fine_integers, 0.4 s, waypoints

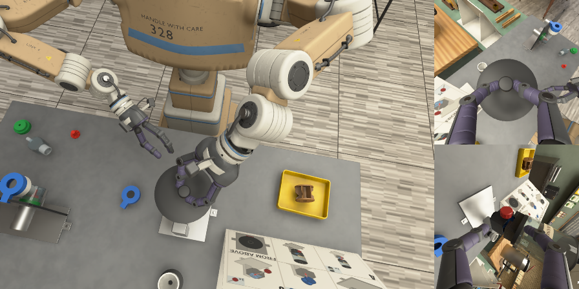R 432 -3 1010, 51 72 -47, 1 54 84, 62, tips 0 -40 146, 0 39 147. L 566 99 1184, 37 -50 -78, -72 -69 9, 18, tips 0 17 145, 0 -18 145. Base. Camera 680 161 1740, -37 -2 -93, -14 99 3
43170,-296,100984,3638,23323,12631,6243,0,-3976,14557,0,3927,14688,56633,9913,118406,24857,-10161,7999,1777,0,1671,14474,0,-1766,14544,0,0,0

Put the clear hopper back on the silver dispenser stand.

43154,-382,100973,3585,23338,12704,6277,0,-3980,14558,0,3916,14695,56066,9494,118248,24862,-10153,8001,389,0,-2296,11796,0,3533,10049,-25,-8,-2
